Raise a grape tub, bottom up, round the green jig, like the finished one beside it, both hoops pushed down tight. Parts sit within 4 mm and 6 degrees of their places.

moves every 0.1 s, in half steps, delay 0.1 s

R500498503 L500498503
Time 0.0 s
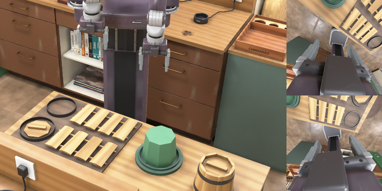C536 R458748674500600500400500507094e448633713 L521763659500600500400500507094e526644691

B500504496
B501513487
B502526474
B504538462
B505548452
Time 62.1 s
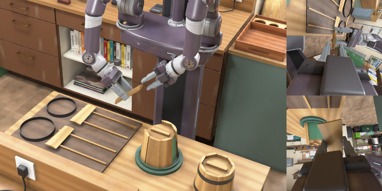C536 R496796656571566474530506595053e465691690 L511780653427566518438425524028e558673651

L476518511
L485514508
L493506504
L499500501499500501472
hold
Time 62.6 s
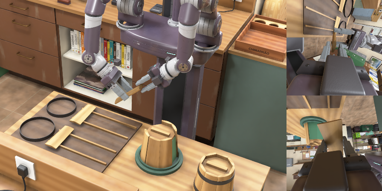C536 R496796656571566474530506595053e465691690 L507783654427566518439425524023e554676650

hold
hold
R501500501500500500511
hold
hold
hold
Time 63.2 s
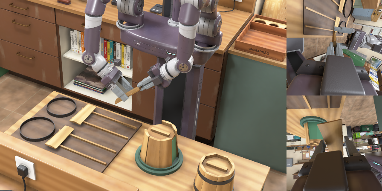C536 R496796656571566474530506595064e465691690 L507783654427566518439425524009e554676650

R497496503
R485488508500498503500 L501500501498498493500
R469482512499492504500 L501500501495500487500
R452496518496478513500 L503502494494504480500
R440518520494462521500 L502506483492508473500
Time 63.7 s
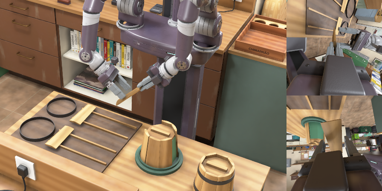C536 R490794658569569478522509597064e463689692 L508784654433572517432431526009e552673653

R435534519491452527500 L506512462488518469500
R435540516491448530500 L508516445485526469500
R437542515491448530500 L512518435485530469500
R437540515491448530500 L514518433485532469500
R435540516491448533500 L514518436484532471500
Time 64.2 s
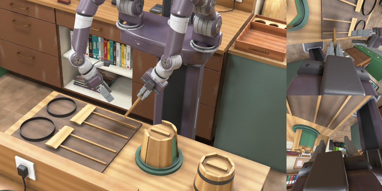C536 R474803662557582499478516596064e459693690 L510788641457588519425454548009e549672653

R434540515491450533500 L515516440485534472500
R434540515491448530500 L521516446485536472500
R432540513491448530500 L526514453484540474500
R431540512491448530500 L530512471484544479500
R435538510491450530500 L538510489484548485500
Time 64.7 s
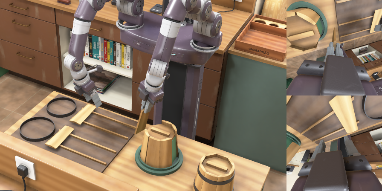C536 R456814665530595512433512573064e458698688 L514792625486598515439480577009e544678649

R444536510491456527500 L541508495487546490500
R456534508492464523500 L539506493493540493500
R472530504496478516500 L532506492497528497500
R486526500499488510500 L521506489499518499500
R496516502 L513504493
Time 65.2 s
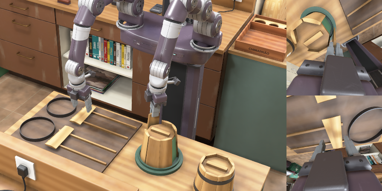C536 R444824667507599512412500547064e457704686 L523795622497599510469490595009e545678648

hold
R502500504
hold
hold
hold
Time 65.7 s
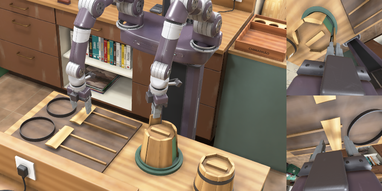C536 R444825667506599512412500547064e457705686 L524795621497599510470490595009e545679648

R501512501 L504510498500502500500
R502526504499500499500 L506522497
R503534506 L504526496
R503532506 L501524499499500501500
R503528506 L501520501
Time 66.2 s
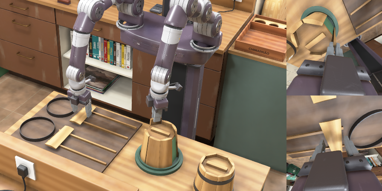C536 R444832668507599512412501547064e455711685 L524800620497599510471490595009e544683645

R503520506 L503514503
R503508503 L502508504
R501502501500500500460 L500502503500500500510
R501498501500500500460 L500502503500500500509
R501498501500500500460
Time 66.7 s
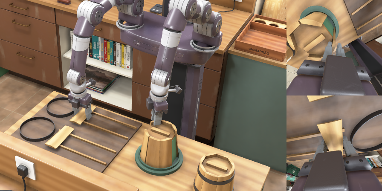C536 R444835668507599512412501547053e455713684 L524803621497600509471491595018e544684644

R501498501500500500490
R501494501500500500490 L501494501
R503478500500500500490 L501480501
R507456501500506497500 L502464504501498501510
R523430499504518490500 L499448516503490508500
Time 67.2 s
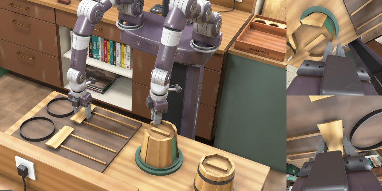C536 R445830668508599512412501548053e456709685 L524799621497599509470490595027e545681646

R540412496507532481500 L494442527506480517500
R558420491508542474500 L490448537509470522500
R570438489509548470500 L489458544513462526500
R576454486510552469500 L487468546516460529500
R579462484509552467500 L486472544516462529500
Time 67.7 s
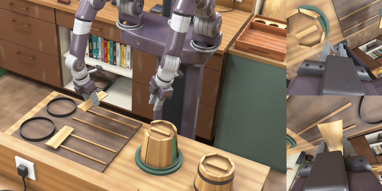C536 R458813666530595512435511575053e458698688 L522787629476596513451476584028e551672651

R579464484509552467500 L486472544519462529500
R577464482508552469500 L487472548522462529500
R577464482508552469500 L487474548523464528500
R577464482509552467500 L487476546526466528500
R576464481509552467500 L489478544526468528500
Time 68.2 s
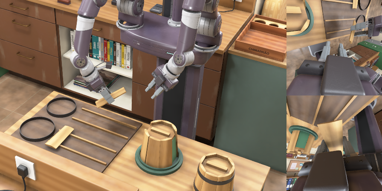C536 R478804661557582497482516597053e460694689 L518781641448584517435448556028e558668655

R570466481508550471500 L488482541526470525500
R562470484508544474500 L491486536523476522500
R552474486506536479500 L494488530520482519500
R537482490504526484500 L496492521515488514500
R524488495503518489500 L498496514509492508500
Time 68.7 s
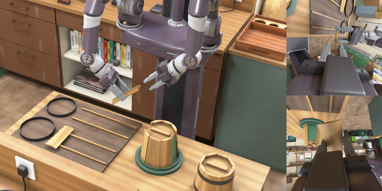C536 R494797656569569478523508597053e465692690 L515777651429567519438427528028e562670653

L497498509504496504500
R504496501500502497500 L499498504
hold
hold
hold
L492508506
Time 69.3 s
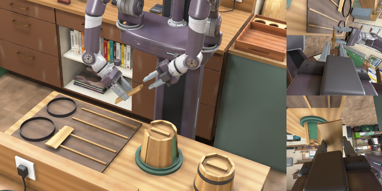C536 R496795656571566474529506595053e465691690 L515776652426565519439424524028e562671652

L480516509499498499500
L473520511
L475520509
L479518508
Re501500501 L486514506e478514488
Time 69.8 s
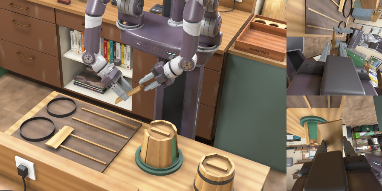C536 R496796656571566474529506595053e465691690 L510781653427565518439425524028e557674651

L493506504
L500500503500500500472
hold
hold
hold
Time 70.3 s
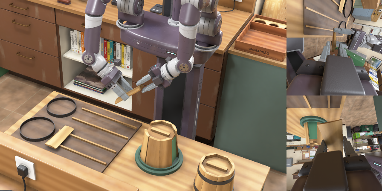C536 R496796656571566474529506595053e466691691 L508783654427566518439425524028e554676649

hold
hold
hold
hold
R500498503500500500511
hold
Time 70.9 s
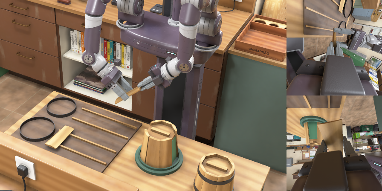C536 R496795656571566474529506595064e466691691 L508783654427566518439425524009e554676649

hold
R501500501
R499498501
R486488506499500501500 L499498501500498497500
R469482507497496506500 L500498500498498493500
R446494499495482517500 L500500500495500487500
R430514486491470527500 L500502494494500483500
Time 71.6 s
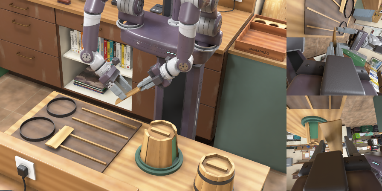C536 R492793656569568475526509596064e463689692 L508783654429568517436427524009e553674651

R420528477487462534500 L499506480492502476500
R419536473486458539500 L499508469492504473500
R420538471486458541500 L500510456492506471500
R420536471487460540500 L500512448491508472500
R418536470486458541500 L500514442491508472500
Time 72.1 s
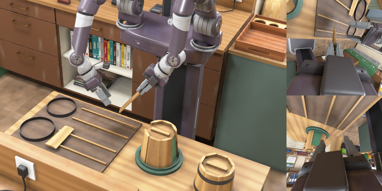C536 R470802650551585488486522596064e460694688 L508785645448584514422446531009e549671655

R417536468486458541500 L500514442491508472500
R418536467486458541500 L500512442491508472500
R418534467486458541500 L503512442491506472500
R418534467486458541500 L505514442491506472500
R418532467484460540500 L508514442491508472500
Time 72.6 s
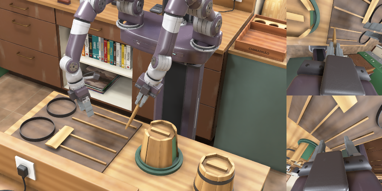C536 R448812641522597491442520579064e458702684 L507789629472596510414471541009e543675652

R418530467484460540500 L514514444491506475500
R421530467486460539500 L523514450492504479500
R433530472488464536500 L527512462495504485500
R447530477490472529500 L529510475
R470528485493484519500 L526506487
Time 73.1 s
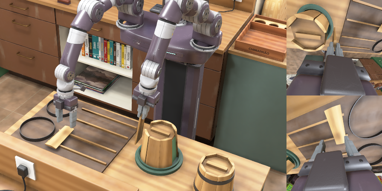C536 R428821633494598482415505552064e455712682 L511793615491599505412489547009e542681647

R484524493496492510500 L520504494
R496512499 L511502500499500499500
hold
R501498501
hold
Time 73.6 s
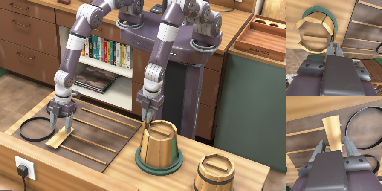C536 R424825631490597479412501547064e455715682 L514795613491600504412490547009e543681646

hold
R500512497499500501500 L504512498
R498526493 L507524496501498499500
R497534492 L506528497
R497532492 L503526500
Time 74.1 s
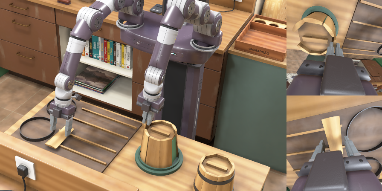C536 R424829630489597478412500547064e455719681 L515798613492600505412491546009e542683645

R497528494500500503500 L501522501
R500518497 L501516501
R501508499 L503508503
R500502500499500499460 L503506503500500500510
R500500500500500500460 L501506501500500500509
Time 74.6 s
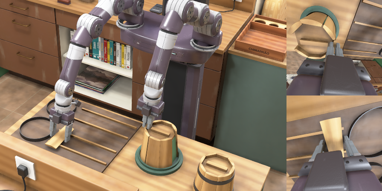C536 R423835629488597478412500547062e454726680 L515802613492600504412491546009e541687643

R500498500500500500460
R501498501500500500490
R503496503500500500490 L501492501
R503484503500500500490 L503476503
R504466501500502497500 L500458503501496501510
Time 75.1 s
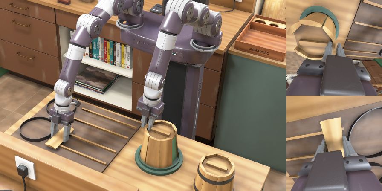C536 R423834628488597478412500547053e455725680 L515801613492600504412491546018e541686643

R511444503498512490500 L492448506506476503500
R521430504498524482500 L482446510510452504500
R533428506498534473500 L474454513514436505500
R541436506498540468500 L471464514517428508500
R548452504498544465500 L469470512517426508500
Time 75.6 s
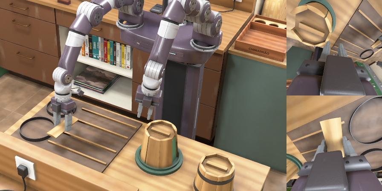C536 R428819629498597478423513563053e455713682 L511790615486599508402485509028e543680647

R551464504498546465500 L471474514519426507500
R551472504498544465500 L471474514521428506500
R551472501496544463500 L471476514523426505500
R552474503496544463500 L472478515526428505500
R551476504498544465500 L471478514526428505500
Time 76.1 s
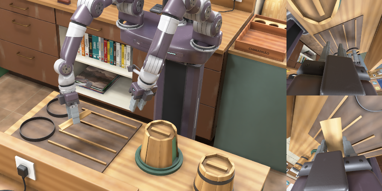C536 R442811629519594472463534587053e456704685 L502783618474596513420486441028e544677649

R551476504498544465500 L471478514527430503500
R550474503496544466500 L471478514530432503500
R548474501495544465500 L471478514531432502500
R548474501496546463500e506482508 L471478514533430500500e499502501
R548474501498546465500e507482507 L472480515535432500500e499504504
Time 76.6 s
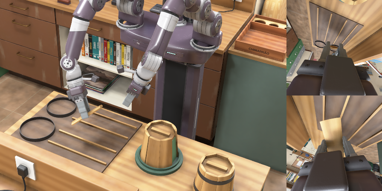C536 R456804630533583456518540590053e458698689 L493777621461591517481510402028e544675651

R548472501496544466500 L472482515537434502500
R545474502495540468500 L471484514537434499500
R541476500496538469500 L474486513537438499500
R534480502498532473500 L478488512533446500500
R528484502498526479500 L480490509528456499500
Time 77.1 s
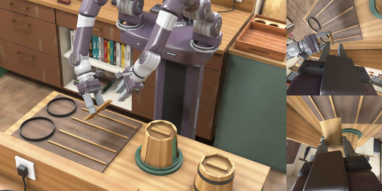C536 R467797629536572441560531574053e462694692 L485774625451585520536541417028e543675652

R520488502498518487500 L486492506520468499500
R513492501498510493500 L492494503511480500500
R507494501498504496500 L497496503506490500500
L500498503
hold
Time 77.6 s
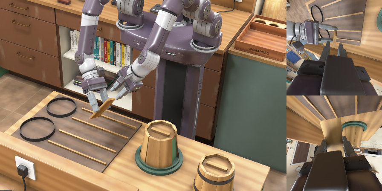C536 R470796629536569437569527568053e464693692 L483773625448583521550550429028e543675653

R501500501
hold
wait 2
L493510504
L486522506497500500500
L482528508
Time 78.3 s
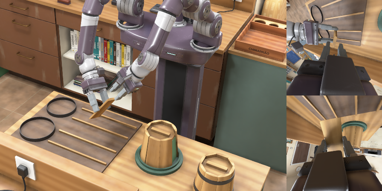C536 R470796629536569437568527568053e464693692 L481775626448583520550549429028e541677652

L482528508
L485524508
L490518507
L496510504
L500502503500500500472
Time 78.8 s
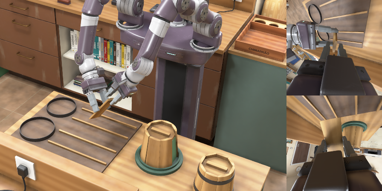C536 R470796629536569437568527568053e464693692 L478781627448583520550549429028e537681651

L501498501
hold
hold
R501498501500500500511
hold
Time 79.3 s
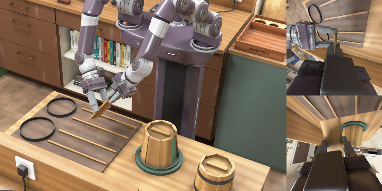C536 R470796629536569437569527568064e464693692 L478781627448583520550549429009e537681651

hold
hold
R502496504 L501498501497500500500
R499490510 L503498503494498495500
R492486517501500501500 L509500503490498490500
R477484528502498507500 L540508505484510482500
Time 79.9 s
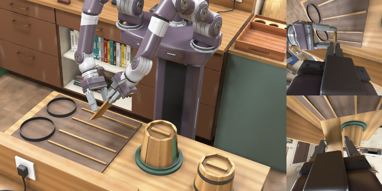C536 R469795630536569437569527568064e464692693 L478781627450585517552545428009e537680652

R461486532505494513500 L575516508482526475500
R449502531509488522500 L603520507488540475500
R440518529511484529500 L620524506494548475500
R434528526512482534500 L630526505494554475500
R433530525512482534466 L632524506494556475500
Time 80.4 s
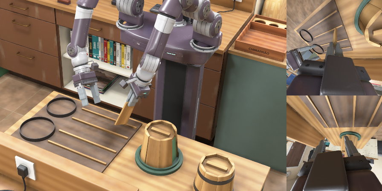C536 R454797639526580446554534577064e459689697 L505787628476595519529525408009e543676651

R433530527514482532500 L627522505494560478500
R433528527515480534500 L622518502491564480500
R433528527516480532500 L609514498490568485500
R434530526516480529500 L593508492488572489500
R434528526518480528500 L576502484489576495500
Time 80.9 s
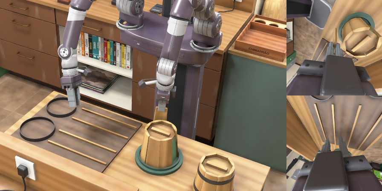C536 R436805646511591461528535590030e453692696 L534792628502599516474516405009e550675649

R433528527519478529500 L564498478492578500500
R433528527519478529500 L556496470493578502500
R433528527521478528500 L551498460493578502500
R433526527522478526500 L544498453497578500500
R434526529522478523500 L537498447499580499500
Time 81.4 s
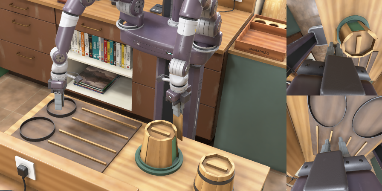C536 R420812652496597477504523597030e448696693 L547792620507600507421510440009e556673648

R434526529523478522500 L525500444499580499500
R434526529525478521500 L515502443499580499500
R440522526523480519500 L501504443499580499500
R448518523519482518500 L490504444500576500500
R458514518516486515500 L480506454500566500500
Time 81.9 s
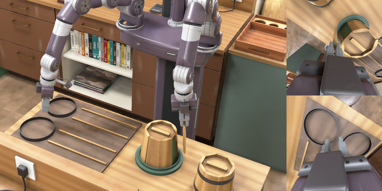C536 R403819659482598495481501598030e443705691 L551793604510599500401510509009e558677643

R466512515514488511500 L474506467499556501500
R475508512512492508500 L470506482497540500500
R486504509506494505500 L474504495497524500500
R493500504 L484502502500512500500
R500500503501500501500
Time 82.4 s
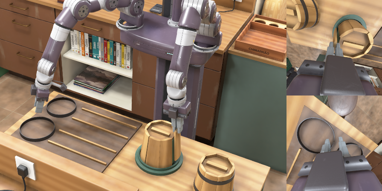C536 R395822662474597502473491596030e441710691 L544795598509599495412511546009e555682640

hold
R503498500
hold
hold
hold
R496516502 L497510503499498501500
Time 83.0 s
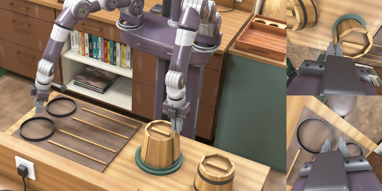C536 R395822662474597503473490596030e441711691 L544795598509599496412510547009e554682640

R492536500 L494524503
R487548502500498500500 L494528503
R486550500 L496526502499500501500
R489540500 L500522503
R494526503 L503516503
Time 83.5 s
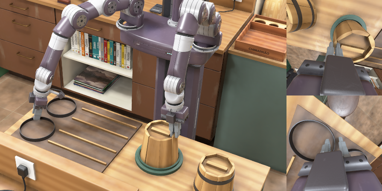C536 R392834661474597503472490596030e438723690 L542802598508600495412510546009e553687638

R497512503 L501508501
R500502503499500501470 L501502501500500500510
L501502501500500500509
R503498500
hold
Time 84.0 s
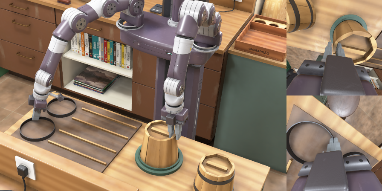C536 R391835662474596503473490596002e438725690 L542803598508600495412510546018e552688637

R501496501 L503494503
R504480501 L503478503
R513460498500498500500 L504464501501504501500
R541448486500492500500 L508460500503524506500
R569444474500486500500 L513464498507546510540
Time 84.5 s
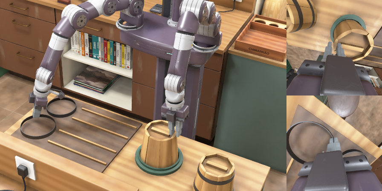C536 R395829660474596502470490595002e440717690 L543797598506600495415508553018e555683639

R591446465500480500500 L518478495507560513540
R599450462499478499500 L520494497508568515540
R604452460500478497500 L520500497505572515536
R602452462501480499500 L520502497503570517500
R604452463501478499500 L518502498500570517500
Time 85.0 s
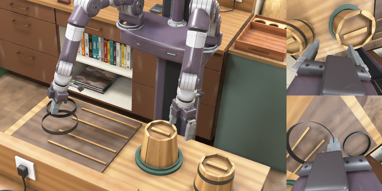C536 R418817651474596497454490588002e452704685 L547795597493600501455496589094e561682638

R604454463499478499500 L518502498499570518500
R602452462499478499500 L518502498496568518500
R601452463500478497500 L517502497495566520500
R602454462500478497500 L516502498495558517500
R604458463501478499500 L513500498495546514500
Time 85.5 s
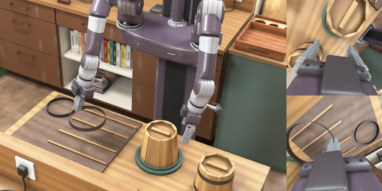C536 R447803639475596491436490576002e474690682 L552796595478597509522496598094e570686634

R605460462500478500500 L507498501495532511500
R605464459499478499500 L504498501496520507500
R608470459500478497500 L503498503497510503500
R608476459500476497500
R609482457499476499500
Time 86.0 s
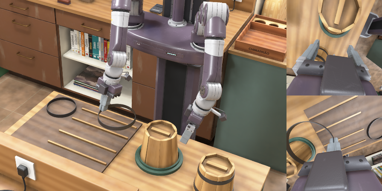C536 R473795629477596488423489563002e488685681 L554796595474596511538500592094e573687633

R610486456499476499500
R609492457499478499500
R605498459499478499500
R591502465500480497500
R574500471500484497500
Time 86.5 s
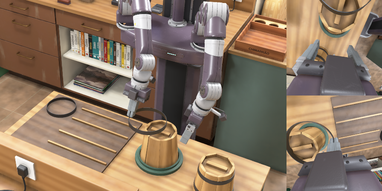C536 R501793617479596483412489545002e504689678 L554796595474596511538500592094e573687633

R553500479499488499500
R534500488499492499500
R517500497
hold
R500498503499500499500
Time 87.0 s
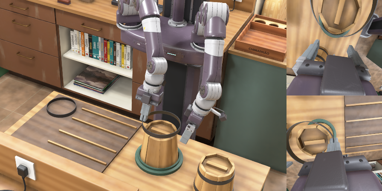C536 R511794613481597482408490538002e510694676 L553796595474596511538500592094e572687633

hold
hold
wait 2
R497498503
L497496503
R497496503
